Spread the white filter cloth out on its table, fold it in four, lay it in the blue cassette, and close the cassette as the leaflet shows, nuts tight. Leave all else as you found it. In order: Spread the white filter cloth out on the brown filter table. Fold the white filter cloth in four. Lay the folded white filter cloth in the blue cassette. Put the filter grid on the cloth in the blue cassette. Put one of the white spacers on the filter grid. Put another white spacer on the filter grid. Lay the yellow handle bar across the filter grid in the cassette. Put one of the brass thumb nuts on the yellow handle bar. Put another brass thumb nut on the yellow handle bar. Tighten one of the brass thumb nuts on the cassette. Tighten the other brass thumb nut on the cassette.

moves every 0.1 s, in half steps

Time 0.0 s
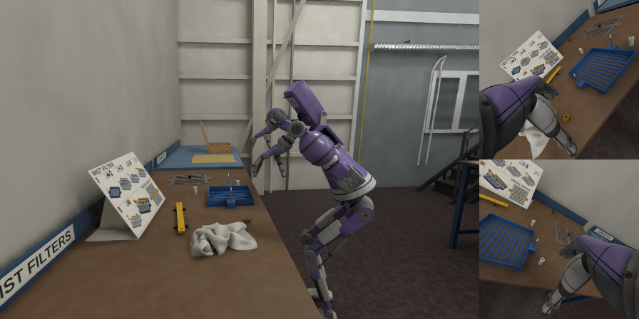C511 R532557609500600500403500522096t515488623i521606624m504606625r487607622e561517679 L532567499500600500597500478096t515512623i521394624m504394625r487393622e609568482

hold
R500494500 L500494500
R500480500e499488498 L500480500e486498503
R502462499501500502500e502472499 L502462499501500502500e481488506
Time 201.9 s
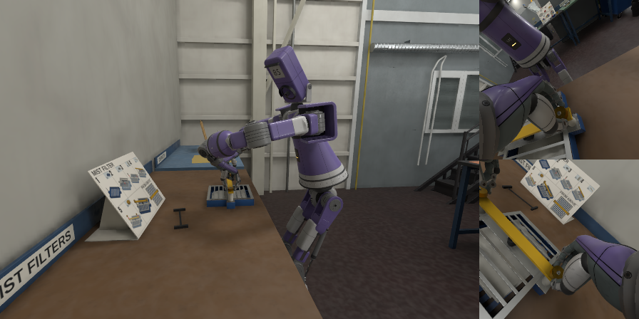C511 R483592597500600500406500465023t515528624i524566625m506566625r489544555e524530679 L488592529500600501403500475023t516472624i524434625m506433625r490457556e517524483

Rt505529489i497485495m500486494 Lt499476492i498512496m500512496
Rt504523492i498488496m500489496 Lt499481494i498510497m500509497
Rt501509498i499495499m500496499 L502498504498496501500t499493498i499504499m500504499
R501500502t500499500i500501500m500501500 L500500504500486500500t500501500i500499500m499500500
R501500502502496499500t500499500m500501500 L499500503500452500500m500499500
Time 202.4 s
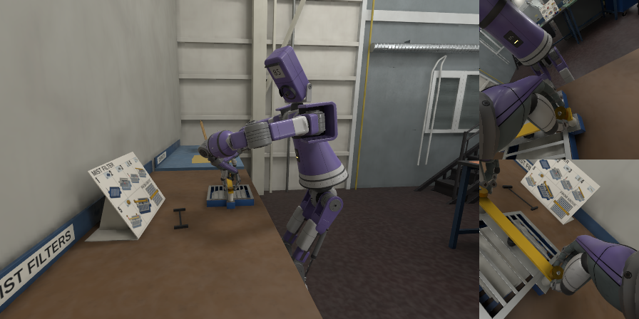C511 R483592597500600500407499464027t514526624i524567625m505567625r489544555e524530679 L488592530500600500405500468026t516474624i524433625m506432625r490457556e517524483

R501500502502492499500t500499500i500502500m500501500 L501500502500414500500t500501500i500498500m500498500e538500445
R501500502500490500500t500498500i500502500m500502500 L502500499499390498500t500501500i500498500m500497500
R501500502500490500500t500495500i500505500m500505500r500499501 L503498496500384500500t500505500i500496500m500495500r500501501
R500500500500488500500t500492500i500508500m500508500r500498505 L504500498500384500500t500509500i500493500m500493500r500502505e577492424
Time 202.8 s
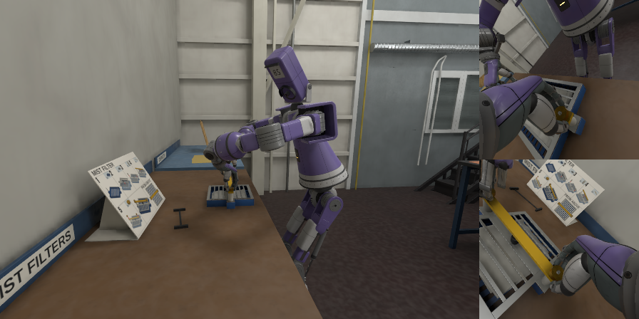C511 R483592597500600500409500458034t514522624i524571625m505571625r489543556e525529680 L489592530500600499453499412034t515477624i524429625m506428625r490457556e527525470

R500500500500488500500t501494500i500505500m501506500 L502500499501388502500t500507500i500495500m500496500r500501505
R500500500500490500500m501502500r501499505 L501500502503394501500t500503500r500501505
R500502500500492500500r501499505 L503500501503402501500r500501505e557478458
R500500500500492500500r500499505 L503500501502410499500t500499500r500501505
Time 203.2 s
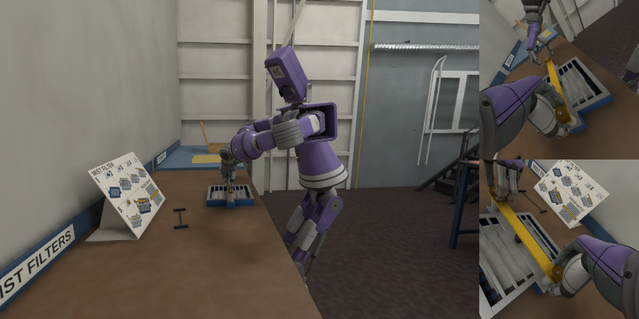C511 R483592597500600500413500452042t515518624i524575625m506575625r490541563e526528680 L489593530500600499523499403042t515482624i524425625m506425625r490459563e541521458

R501500502500492500500r500499504 L503498501500418500500i499500500
R498498501500492500500t500501500 L504498503500424500500e530502484
R498500501500492500500 L504500503501424502500e532532487
R500500500500492500500 L503502501500418500500e529558491
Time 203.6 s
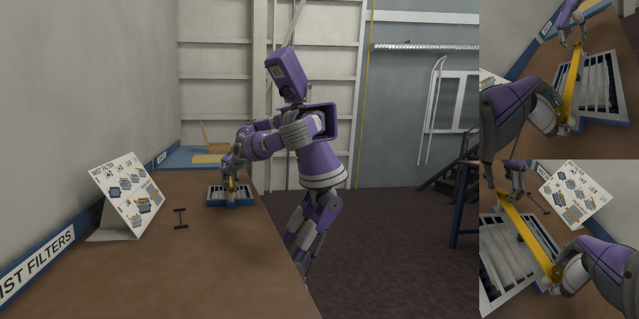C511 R483592597500600500416500446042t515518624i524575625m506575625r490540566e526527681 L489592530501600499570499429042t515482624i523425625m506425625r490459566e547521455

R500500500500492500500 L500500500501414502500e517566502
R500500500500492500500 L497500499501404502500
R500500500500490500500 L497498499499392503500
R500502500500490500500 L496500502498384501500
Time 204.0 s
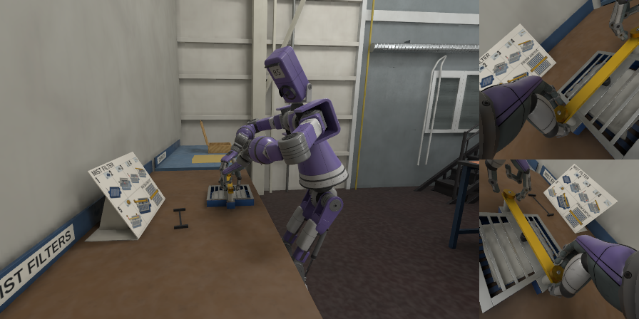C511 R483592597500600501419500441042t515518624i524575625m506575625r490540566e527527681 L489592530500600500600500491042t515482624i523425625m506425625r490459566e547533457

R498500501499490498500 L499500503498384501500e426552568
R498500501499492498500 L499500503498416501500
L500500500
L502502499497490499500
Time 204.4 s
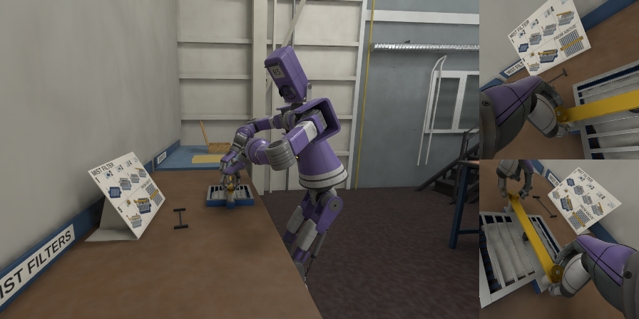C511 R483592597500600500422500438042t515518624i524575625m506575625r490540566e527526682 L489592530500600501593500537042t515482624i523425625m506425625r490459566e537541467

hold
L500500500
Ri499498500m500499500 Lt500499500i500501500m500501500
R500500500500502500500t500506500i499493500m500494500 Lt500493500i500506500m500507500
R502500499500504500500t500511500i500489500m500490500 L500500500500504500500t500491500i500508500m500508500
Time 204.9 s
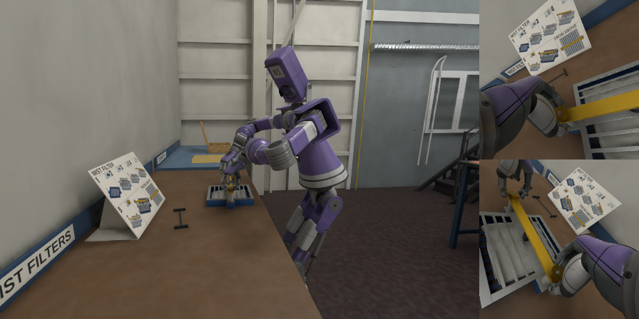C511 R483592597500600500422500438038t515520624i523573626m506573625r490540566e527526682 L489592530500600500593500538038t515480624i523427625m506427625r490459566e536541467

R502500499500506500500t500508499i500496499m500497499r500500499 L500500500500506500500t501486497i500506499m500506498r500500499e499490494
R500500500500508500500t501520494i499491497m499491496r500500497 L500500500500508500500t500499500i500502500m500500499r500501500
R500500500500510500500t504533486i498483494m499485493 L500500500500512500500t500497499i500502499m500503499
R500498500501514502500t505538482i497479493m499481492r500500497 L500498500500514500500t501481495i499511498m500512497r500500499
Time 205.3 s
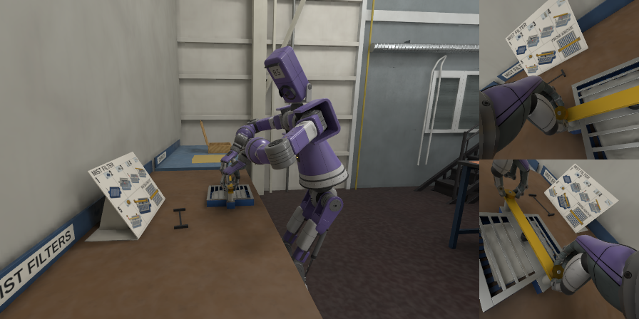C511 R483592597501600500418501442024t515529623i524568625m506567624r490540563e527527681 L489592530499600500595501532027t516474624i523432625m506431625r490460566e537539466

R500498500500522500500r500500497 L500500500500522500500t503464485i498519494m499519493r500500497
R500498500500532500500t506538481i496477492m500479491 L500500500500532500500t504459480i497522493m499521491
R498498501500550500500m500480492r500500497 L502500499500550500500r500500497
R499498498501572502500t506537482i497477492e463526461 L500500500501572497500t503460480i497522492m500521491r500500497
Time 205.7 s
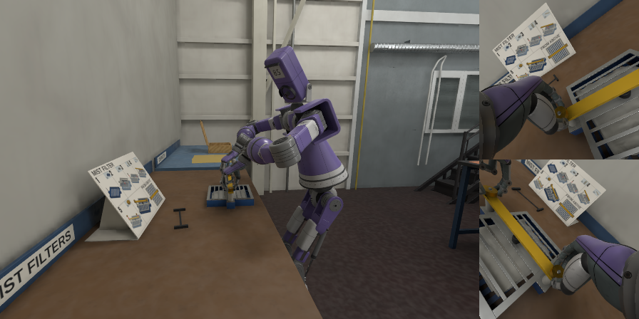C511 R483592597501600500407500462023t515529623i524567625m506567624r490540560e525530679 L489592530499600500600501510022t518471624i523433625m505433625r490460563e541537462

R499500498501584502500t505535484i497479493m499482493r500501497 L499500498501584497500t502462482i498521492m500520491
R500500500502590499500t505532486i498481494m500484493 L502500499502590499500t499467485i499519493m500517493r500500497
R498498501502566499500t505529488i498484495m500485494r500501498 L500500500503566501500t496470488i499516495m501514495e525468479
R499498503503530501500t507526490i497485495m500486494r500501499 L499500498501530502500t493475491i498514496m502512496r500499497
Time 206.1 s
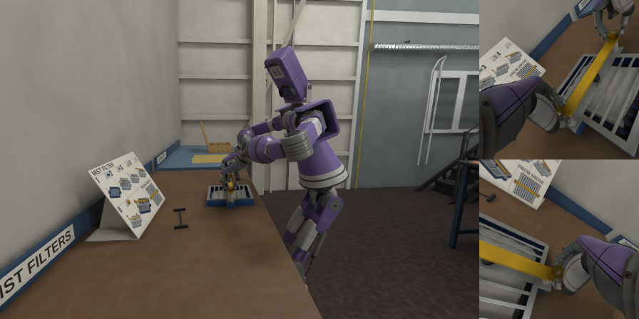C511 R483592597500600500401500516023t511529623i525566625m506567625r490541557e516537668 L489592530500600500590500456020t523470623i524434625m504435625r490460559e549530455

Rt509524492i497488496m499487495r500501499 Lt490478492i499512497m502511496
R501500502500502500500t509522493i497489497m499488496r500501499 Lt488480493i499511497m501510496
Rm500491497r500501499 Lt487483494i499509498m501509497r500499499
Rt507519494i498490497m500492497 Lt494487496i499507498m501507497
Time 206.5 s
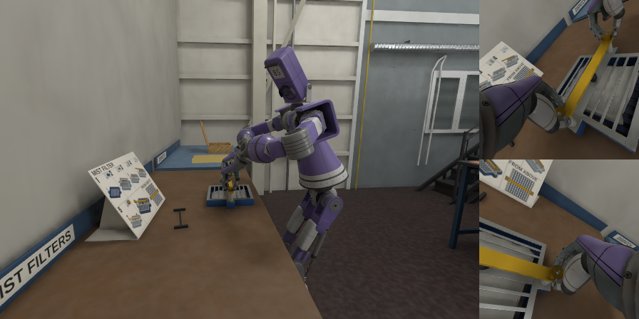C511 R483592597500600500402500520023t512528623i524567625m506566624r490543556e516537667 L489592530500600500589500454021t522471624i524434625m505434625r490459557e549529455

R499500498500496500500t503509498i499495499m500496499 L502500499500498500500t495493498i500503499m500504499
R499500498500490500500t500499500i501500500m499500500r500499501 L501500497500490500500t501500500i501500500m500501500r500501501
R501500497500462500500i500501500m500501500 L502500499499464498500t500501500i500499500m500499500
R502500499499428498500t500499500i500502500m500502500e539464554 L502502499499430498500t500502500i499499500
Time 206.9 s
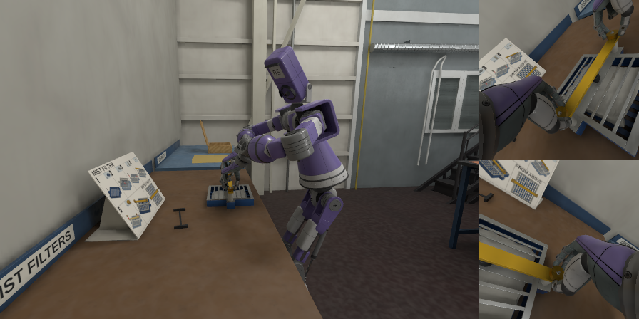C511 R483592597500600500400500509026t512526624i525568625m505567625r490542556e517536670 L489592530500600500593500463025t523472624i525433625m506432626r490459557e548530456

R500500500499406498500t500499500i500502500m501502500 L500502500500406500500t499502500i499498500m500499500
R501500502500402500500t500497500i500504500m500503500 L500500500501400502500t500504500i499497500m500497500
R500500500498426501500t500497500i500502500 L501500502501426502500t497504500i500497499m500496499r500500504e450534546
R498498501 L499500503498466501500t495504500m500498499r500501505
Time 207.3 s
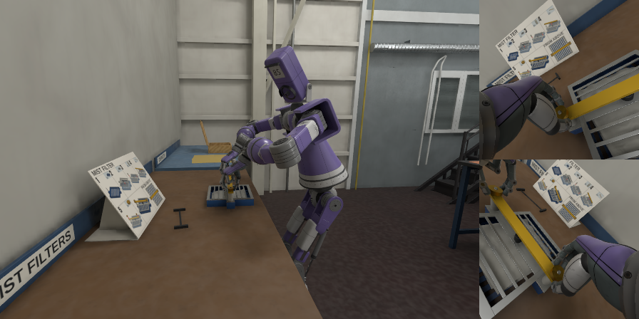C511 R483592597500600501414500449032t512524624i525571625m505570625r490542557e526529680 L489592530500600501597500524032t522476624i524429625m506429626r490459558e539538464

R500498500497492499500t501498500i499500500r500499504 L499500498497492499500t494502500i500499500r500501506
Rt502499500m501500500r500499505 Li500500501m501501500r500500505
Rr500499506 L500500500t497500500
Rt502500501i500499500r500499506
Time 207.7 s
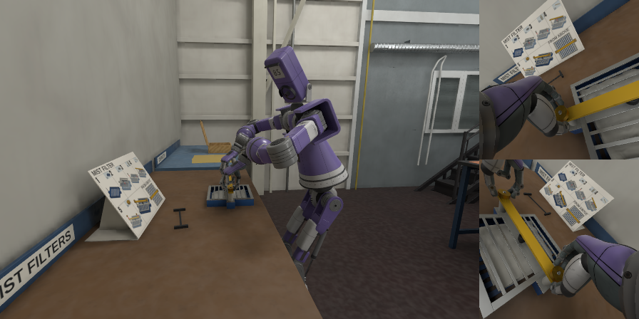C511 R483592597500600500416500446034t513522624i524571625m506571625r490541562e527528681 L489592530500600500596500528034t516478624i524428626m506429625r490460565e538539465

R500502500500502500500t502504501i500495500m500496500 L500500500500504500500t499496500i500506499m500504500r500500501
R500502500500506500500 L500500500500506500500
R500500500500510500500t500505500i500495500m500496500 L500500500500510500500t500496500i500506500m500504500
R500500500500514500500i499498500m500499500 L501500502500514500500t500497500i500499500m500504500
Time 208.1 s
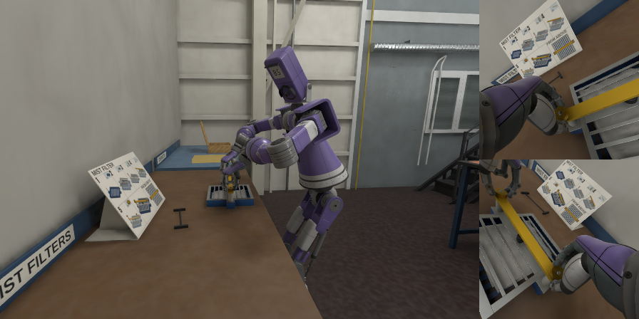C511 R483592597500600500414500449028t515525625i524568626m506568625r490540566e526529681 L489592530500600500597500524027t515475624i524432625m506432625r490460566e538538464

R500500500500522500500t502520494i498490497m500492497r500501498e490502490 L503500501500522500500t501491498i499504499m500504499r500500499
R502500499500532500500t504535486i497482494m499484493r500500497 L502500499500532500500t502474491i498513496m499512495r500500497
R500500500502544499500t506540481i497479492m499481491r500500497 L500500500500544500500t503470489i498517495m499515494
R500500500502554499500t507539482m499480491r500500497 L500500500502554499500t502471489m499515494r500500497
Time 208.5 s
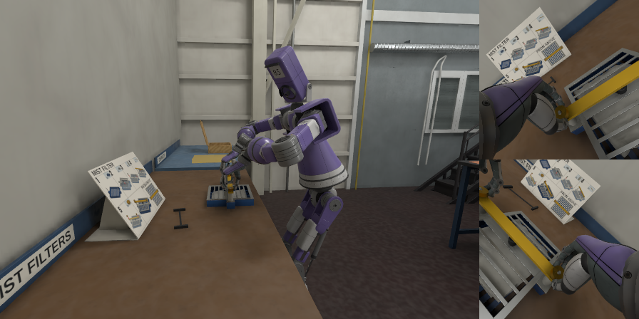C511 R483592597500600500405500469023t512528624i524566625m506567625r490540563e524531678 L489592530500600499600500503023t517471624i524433625m505434625r490460564e543535460

R498498501502560499500t508536484i497480493r500500497 L500498500502560499500t501468486i497519494m500516493r500500497
R498498501501562502500t509534486i497482494m500481492r500500497e464524456 L501498502502562499500t499465484i497520493m501516493r500500497
R499498503501544502500t511529488i497485495m500484494r500500497 L499498503501544502500t496466484i497521492r500500497
R501498502501522502500t512525491i498489496m499487495r500501497 L501498502501522502500t493469486i497520493m501513494r500499497
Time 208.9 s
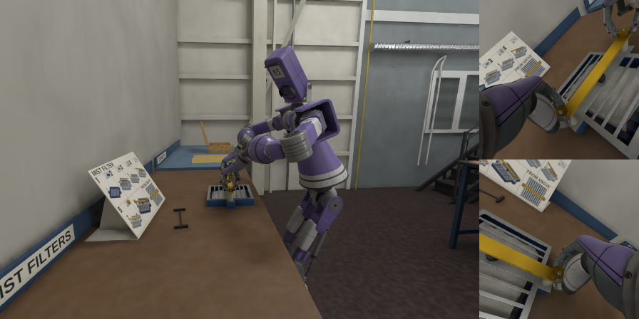C511 R483592597500600500400500507022t509529624i524564625m507567625r490540559e518535670 L489592529500600500594500465021t522470624i524432625m505436624r490460560e549531456

Rt512519494i498491497m499490496 Lt492472488i498516495m500511495
Rt511515496i498493498m499492497r500501498 Lt490476491i498514496m500509496r500499498
Rt509513497i498494499m500493498r500501499 Lt495481493i499514496m501508496
R501500502502498499500t502506499i499497499m500497499 L499498503500502500500t496491498i499506499m501504499
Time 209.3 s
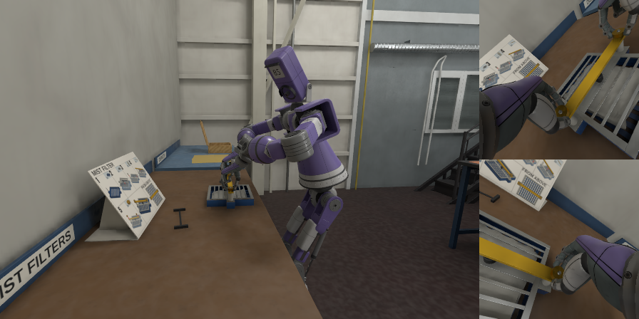C511 R483592597500600500400500509024t513528624i525565625m506568625r490542557e517536670 L489592529500600500593500464022t522470624i524432625m505435624r490459557e549531455

R501500502500490500500t498501500i500499500m500499500r500499501 L500500504t501500500i499500500m501500500r500500501
R501500502499466498500t498500500i500501500m500501500r500499501 Lt500501500i499499500m500499500
R501500502499438498500t499499500i500502500m500502500 Lt500501500i500498500m500498500
R502500504500420500500t499499499i500502499 Lt499501500i500498500m500499500
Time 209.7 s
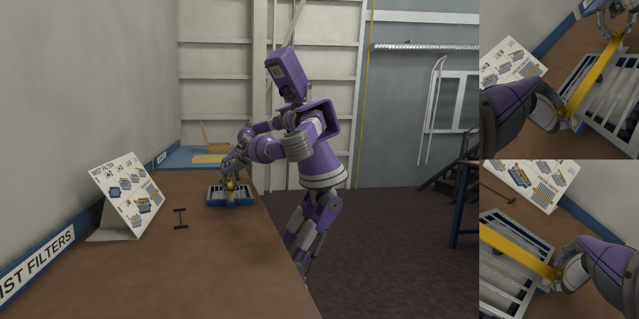C511 R483592597501600501401501486028t512526624i525567625m506569626r490541557e521533675 L489592530500600500593500463026t523473624i523430626m505433625r490459558e549531456

R501500502498416501500t499497499i500503499m500504499e539462547 Lt500503500i500496500m500498500
R500498500498438501500t501496500i499504500m500504500r500499504 Li500498500m500498500
R500498500498468501500t502497500i499504500m500502500r500499506 Li500501500m500498499
Rt503499501i499501501m500499501r500499506
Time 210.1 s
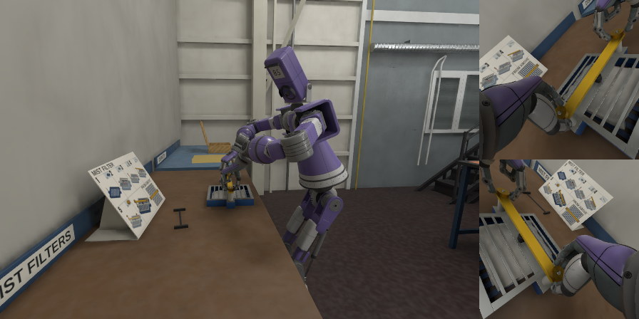C511 R483592597499600501416500446035t513522624i524571625m506573625r490540561e526528681 L489592530500600500593500463031t523476624i523428626m505430625r490459558e549531456

Rm500498500r500500504 Lt497502500m500499500r500501504
Rt501501500i500500501r500500503 Lt492501500i500502500m501499501r500501508
R500500500499504498500t501506500i500495500m500494500 Lt493497500i501505500m501503501
R500500500499508498500i500494500m500495500 Li501506500
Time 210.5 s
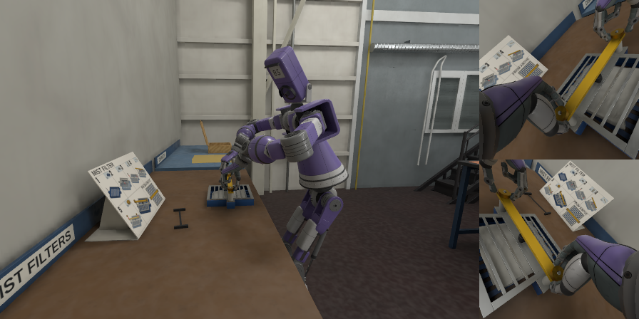C511 R483592597500600500415500447032t515524624i524571626m506570625r490540566e526528681 L489592530500600500593500463031t516476624i524431626m506430625r490460565e549531456

R500500500500510500500i500494500m500495500 Li500501500m500505500
R502500499500512500500t500503499i500498499m500498499 L500500500t500499500i499503499m500502500
R502500499500522500500t502520494i498490497m500490496r500501498 Lt501482495i498512497m500508497r500500498
R502500499500532500500t504533486i497483494m499483492r500500497 Lt503468488i498519494m500515493r500500497
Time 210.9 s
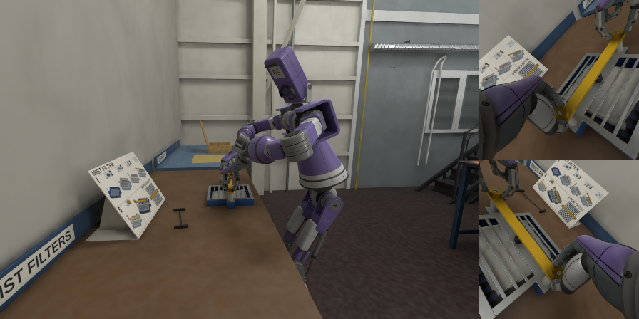C511 R483592597500600500410500456025t514527624i524567625m506568625r490540565e526529680 L489592530500600500593500463025t515473624i524433626m506433625r490460566e549531456

R500500500500544500500t505536484i497481493m499481491r500500497 Lr500500497
R500500500500554500500i497481493m499480491r500500497 Li497518494m499514494r500500497
R498500501503560501500t509534486i497482494m500480492r500500497e463520458 Lt504472489r500500497
R498500501503562501500t511531487i497484495m500482493r500500497 Lr500500497
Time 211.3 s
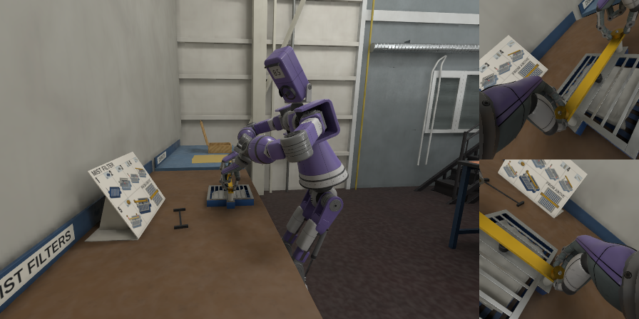C511 R484592597500600500401500489022t508529623i525565625m506568625r490540561e521534674 L489592530500600500593500463023t515472624i524433626m506434625r490460561e549531456

R499500503502546499500t513528490i497487496m500484494r500500497 Lt504474491i498516495m500512495r500500497
R502500504502522499500t514523493i497490497m499486495r500501497 Li498517495m500513495r500499497
Rt510518495i498493498m499489496 Lt504473490r500499497
Rt507514496i498495499m498490497r500501498
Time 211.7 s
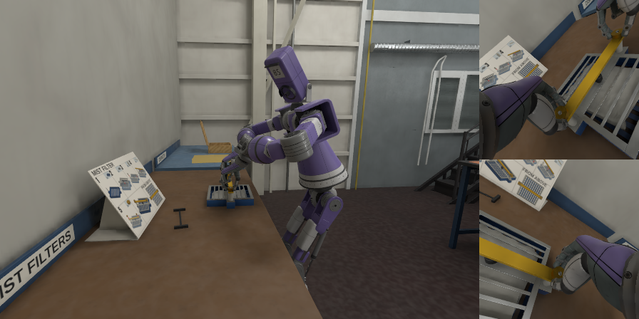C511 R483592596500600500400500509023t514528624i524564625m507569626r490541558e517536670 L489592530500600500593500463023t515472624i525433626m506434625r490459558e549531456

R500500504t505512497i499496499m498492497r500501499 Lt503478493i497514496m500511496r500499499
Rt502505499i499498499m500496499 Lt501490497i499507498m500505498
Rt499500500i500499500m501501500r500499501 Lt500501500i501500500m499500500r500500501
Rt499499500i500500499m501502500r500499501 Li500499500m500499500r500501501
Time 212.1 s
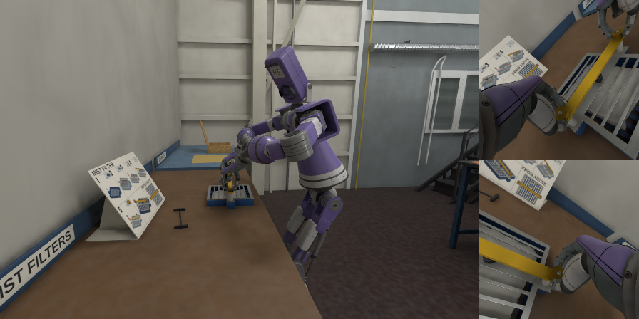C511 R483592597500600501400500509027t515526624i524566626m507569626r490541557e517536670 L489592530500600500593500463026t515474624i525432626m506433625r490458557e549531456

Rt499499500i500501500m501502500 Lt500501500i500498500m500498500
Rt499499500i500501500m501503500 Lt500501500i499498500m500498500
Rt499497500i500503500m500504500 Lt500504500i500497500m500497500
Rt500491500i499510500m500508500r500499504 Lt500509500i499492499m500491500r500501504
Rt500489500i499513500m499509500r500499506 Lt500511500i499491499m500490500r500501506
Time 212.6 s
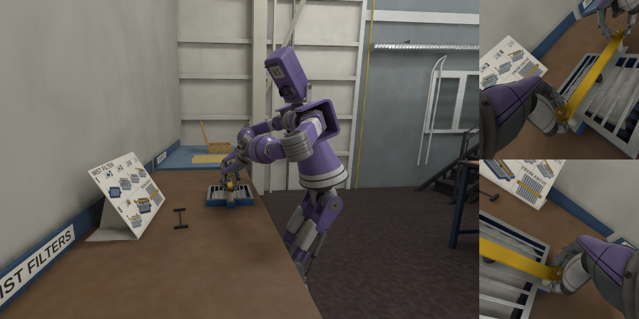C511 R483592597500600501400500509036t514522624i524571625m507575626r490541558e517536670 L489592530500600500593500463035t515478624i525427626m506428625r490459558e549531456

Ri500508500m499505500r500499506 Li499493500m500493500r500501506
Ri500503500r500500504 Lr500500504
Rt501499500
Rr500501502 Lr500500502
hold
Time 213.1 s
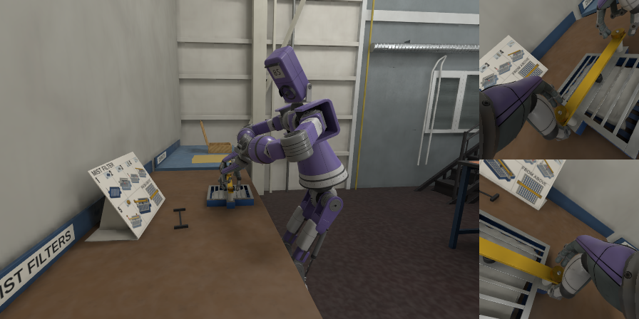C511 R483592597500600501400500509051t515514624i524579625m506580626r490540565e517536670 L489592530500600500593500463050t515486624i524420626m506421625r490460565e549531456

Rr500500501 L500498500
hold
R500498500 L500498500
R500484500 L500486500
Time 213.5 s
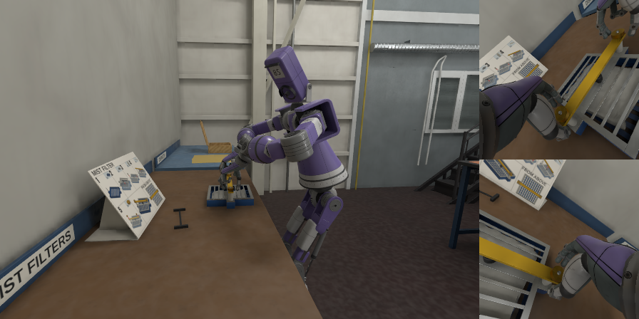C511 R484592597500600501400500509050t515514624i524579625m506580626r490540566e517536670 L489592530500600500593500463051t515486624i524420626m506421625r490460566e549531456

R500466500 L500466500
R499444507500496500500 L501442493500504500500e506466490
R498426517500490500500 L502424483500510500500e516454484
R497426531500482500500m500500499 L503428469500520500500
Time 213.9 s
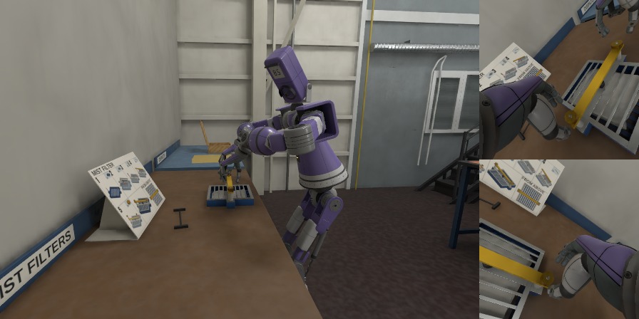C511 R483580599500600501400500505050t515514624i524579625m506580626r490540566e518531672 L489580528500600500591500458051t515486624i524420626m506421625r490460566e550525454

R496436546500472500500 L504438457499530498500
R495452553499466498500 L505450447499534498500
R493452558500464500500 L505452443500536500500
R495452557498464501500 L504454441502536499500
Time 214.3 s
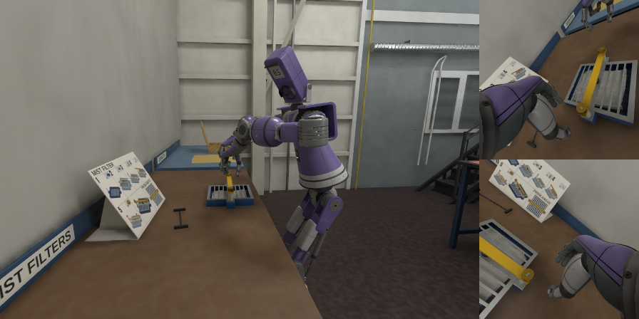C511 R482570609500600501401500484050t515514624i524579625m506580625r490540566e530522685 L490570518500600500580500440051t515486624i524420626m506421625r490460566e561518449

R494454556500464500500 L503454443502536499500
R494466542500474500500 L502466458500526500500
R497486520500488500500 L501484481500512500500
hold
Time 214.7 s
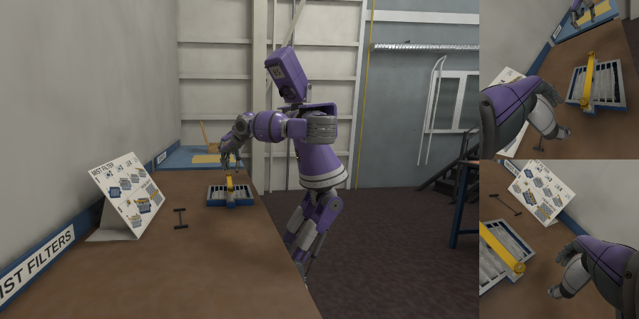C511 R482563617500600500406500467050t515514624i524579625m506580625r490540566e541517691 L491563510500600500568500427051t515486624i524420626m506421625r490460566e566516448

hold
R500500500
hold
hold
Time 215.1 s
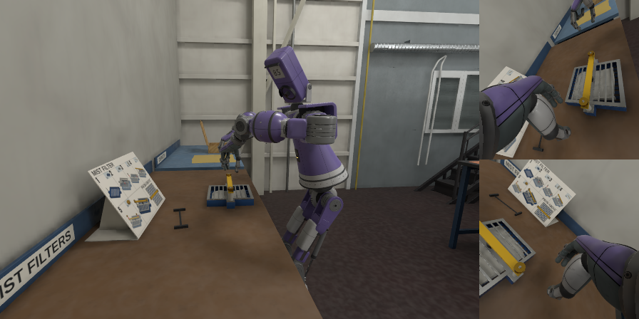C511 R482563617500600500406500467050t515514624i524579625m506580625r490540566e542518691 L491563510500600500569500427051t515486624i524420626m506421625r490460566e566516448

hold
hold
hold
hold
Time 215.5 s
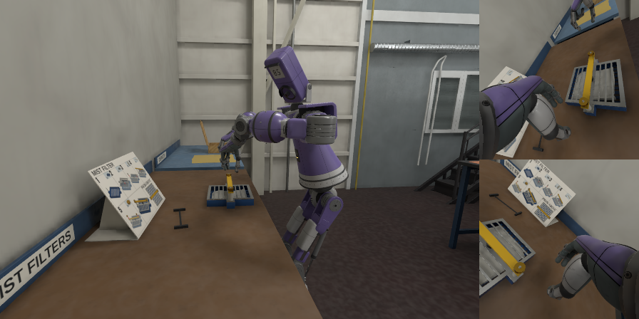C511 R481563617500600501406500467050t515514624i524579625m506580625r490540566e541518691 L491563510500600500569500427051t515486624i524420626m506421625r490460566e566516448

done
